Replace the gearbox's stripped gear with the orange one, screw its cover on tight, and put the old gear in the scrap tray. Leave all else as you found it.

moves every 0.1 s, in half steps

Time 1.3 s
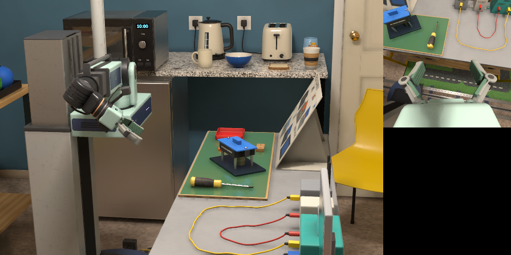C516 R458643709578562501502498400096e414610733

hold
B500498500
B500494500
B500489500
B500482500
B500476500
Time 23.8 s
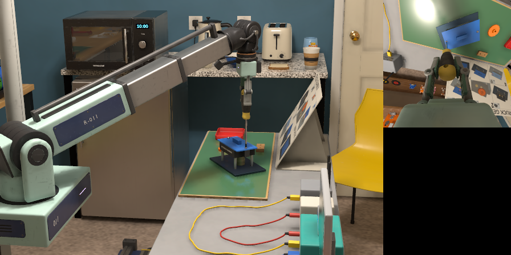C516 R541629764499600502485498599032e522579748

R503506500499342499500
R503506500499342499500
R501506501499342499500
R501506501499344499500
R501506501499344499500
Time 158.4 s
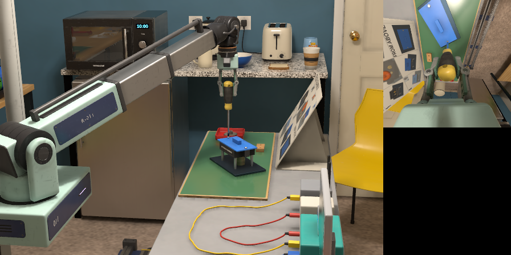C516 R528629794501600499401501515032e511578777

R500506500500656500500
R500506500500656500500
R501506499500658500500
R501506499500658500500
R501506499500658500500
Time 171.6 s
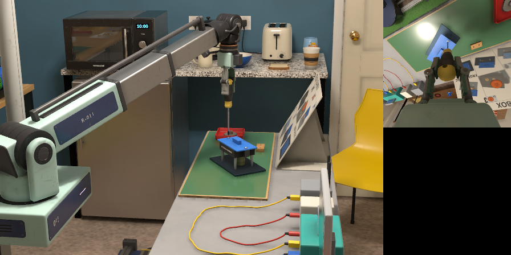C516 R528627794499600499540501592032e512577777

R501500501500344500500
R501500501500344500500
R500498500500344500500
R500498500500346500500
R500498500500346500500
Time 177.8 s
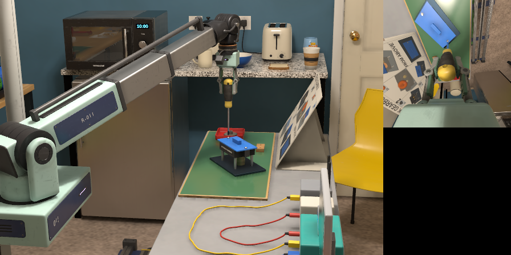C516 R528627794501600499402501521032e511577777

R500500500499344499500
R500500500500346500500
R500500500500346500500
R500504500500346500500
R499510499500352500500
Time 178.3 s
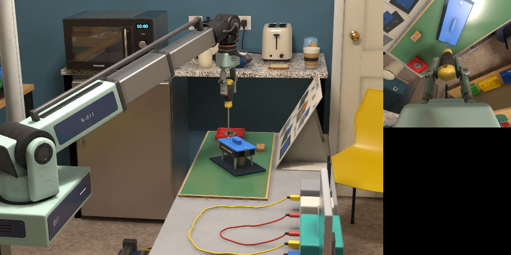C516 R528627794502600500438501422032e511577776

R499516499500394500500
R500520500500450500500
R500514500500526500500
R500508500500586500500
R500508500500626500500
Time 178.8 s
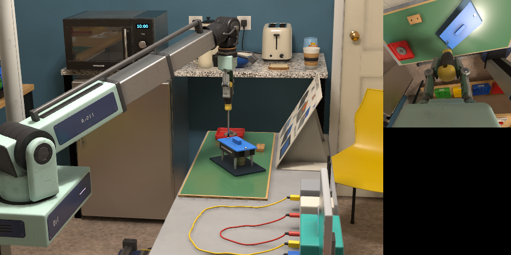C516 R528629794502600501461502408032e511579776

R500506500500644500500
R500506500500648500500
R501506501500650500500
R501506501500648500500
R501506501500648500500
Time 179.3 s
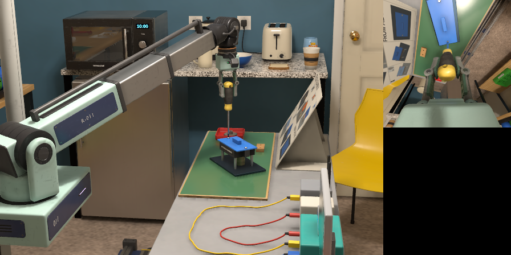C516 R528629794502600499401502486032e511579777

R501506501500648500500
R501506501500650500500
R501506501500650500500
R500506500501650499500
R500506500501650499500
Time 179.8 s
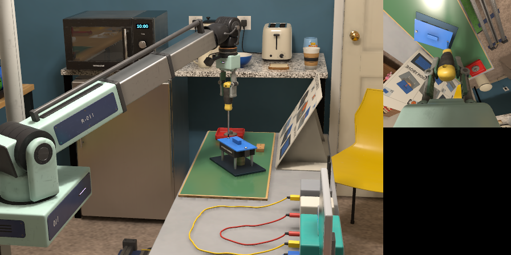C516 R528629794500600498439502579032e512579778

R500506500501648499500
R503506500500648500500
R503506500500648500500
R503506500500650500500
R500506500501644499500
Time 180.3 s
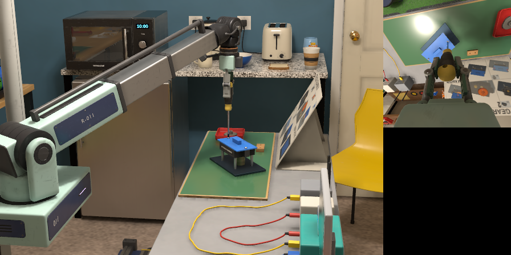C516 R528629794498600499537502593032e513579777

R500506500501606499500
hold
hold
R501506501500510500500
hold
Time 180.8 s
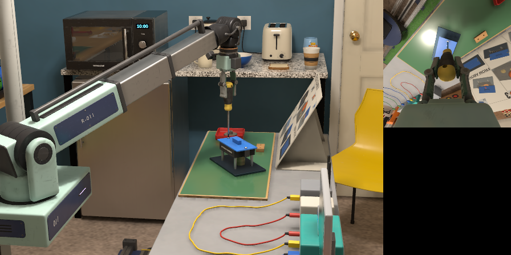C516 R528629794498600500573501568032e512579777

hold
R501504501500494500500
R503500500500484500500
R501486499500480500500
R503468494501480499500
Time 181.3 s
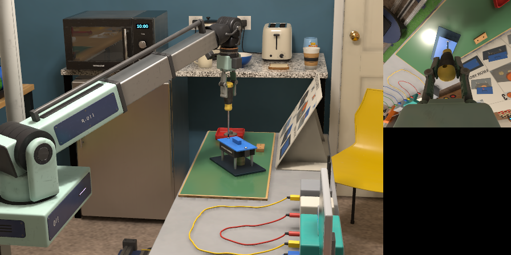C516 R528629794498600500569502573032e513579777

R509448476501464499500
R520438453501440499500
R534448422500416500500
R543462401499404499500
R550484388499398499500
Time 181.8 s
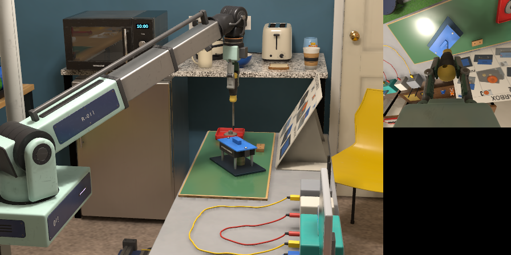C516 R533619783499600500532501595032e516570767

R550504388499398499500
R542526405499408501500
R532540428499422501500
R520544458499448501500
R509538481499470499500
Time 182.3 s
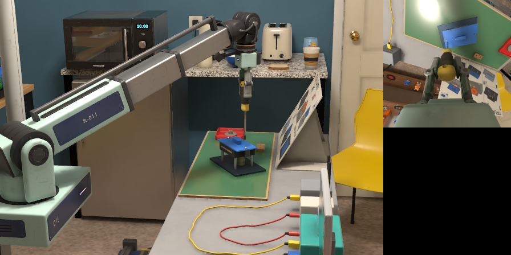C516 R541624765499600499471501596032e523574751

R503522494
hold
hold
hold
R500506500
R500512500
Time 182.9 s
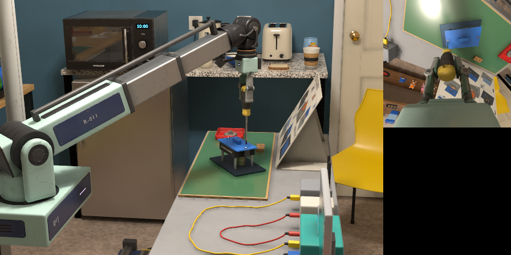C516 R541627764500600498466501594032e522577751

R500520500
R500522500500506500500
R499518501500540500500
R499510501500582500500
R500506500500614500500
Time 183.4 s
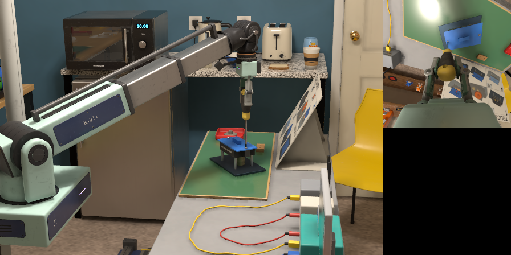C516 R541629764500600498484502599032e522579751

R500506500500628500500
R500506500500630500500
R500506500500632500500
R501506501500634500500
R501506501501628501500
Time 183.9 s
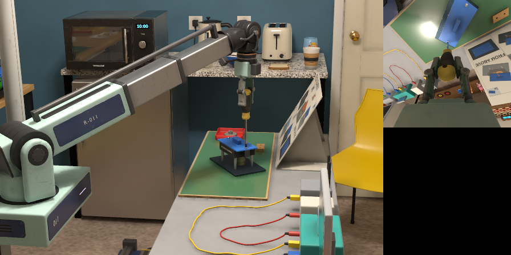C516 R541629764499600499567502574032e523579750

R501506501501594501500
hold
R500506500
hold
hold
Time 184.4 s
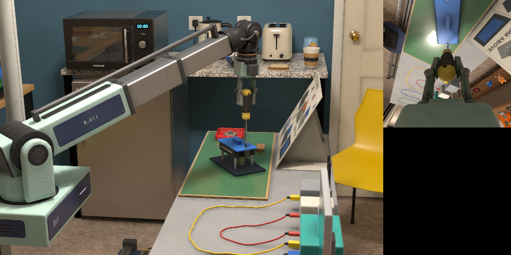C516 R541629764498600500590502543032e523579750

R500504500500494500500
R500500500500484500500
R499486499501478499500
R494472497498474496500
R478466491495452485500
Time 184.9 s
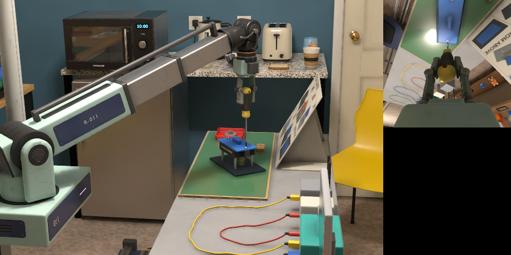C516 R541628764499600500586501551032e522578749

R458472483491424472500
R442488471483394462500
R434504460473378458500
R435520453463372457500
R435534453452372458500
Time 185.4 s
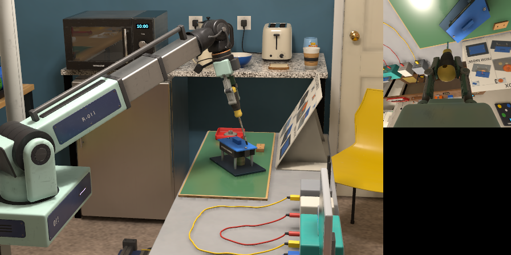C516 R529627757529596495523498597032e498579745

R436542454442374459500
R439550457435378461500
R442556457425382463500
R445562457418388464500
R446568458410394465500
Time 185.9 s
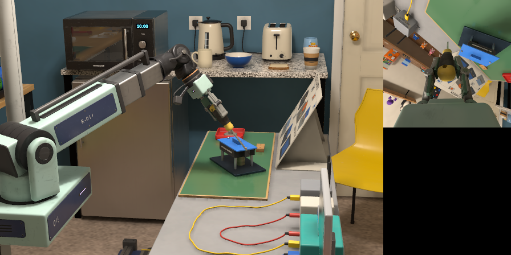C516 R517638748561578489450549571032e469597737

R449572461403400466500
R453578462396408468500
R456584462389416470500
R461590463383424470500
R465594464377432470500
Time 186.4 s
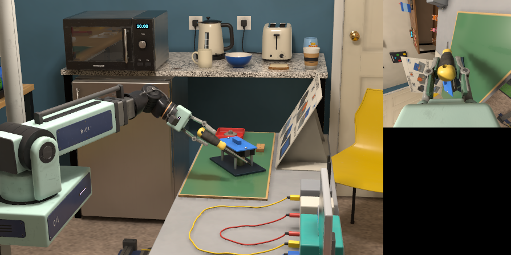C516 R508655740585550485447582479032e447623729

R469596466376442472500
R473600467375450473500
R478602468375460476500
R482606472375468476500
R487600479386480478500
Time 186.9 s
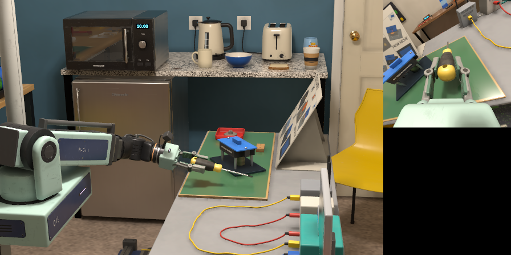C516 R503676733597517484479533408032e435655723

R493592488405488482500
R496570493437494488500
R500550497
R499526499
hold
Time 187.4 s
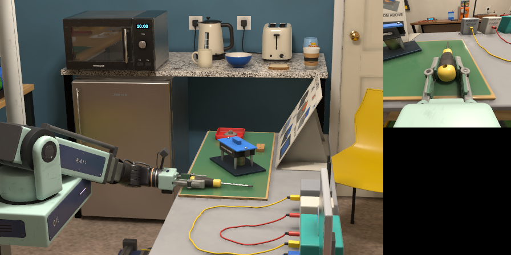C516 R502689732599505484484500401032e434674722

R500502500500500500500
R500500500
hold
hold
R500500500500500500520
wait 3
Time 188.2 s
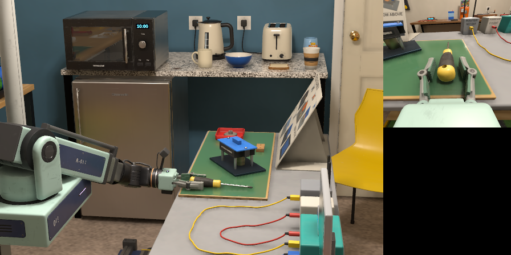C516 R502689732599505484484500401052e434674722

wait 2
R500492500
R500478500
R500456500500500503505
R497436503502500513500
R496420507504500523514
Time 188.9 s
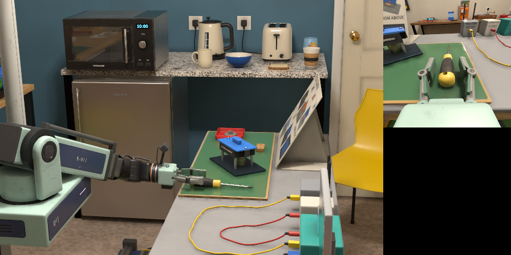C516 R502683732599507484484500401055e434669722

R493414513505500535500
R492412520507500542509
R491414524509500546500
R488414524509500546504
R482416519507498548500
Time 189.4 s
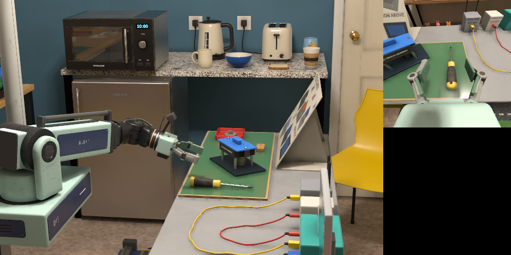C516 R500665736592536485483500401080e435641724

R479422511506498544500
R477436504505498535500
R484456499504500523500
R491478497502500513500
hold
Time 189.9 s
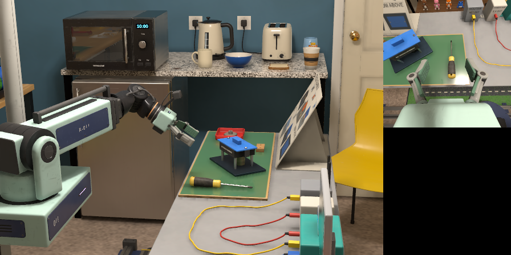C516 R497653737581557487484500401080e437622724

hold
R500500500
hold
hold
hold
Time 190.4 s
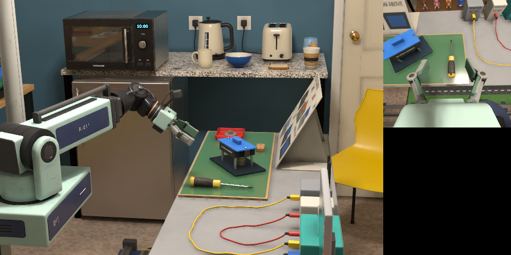C516 R497652737581558487484500401080e437621724

hold
hold
hold
hold
hold
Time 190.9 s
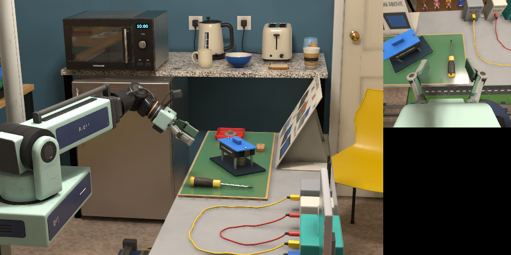C516 R497652737581557487484500401080e437621724

done
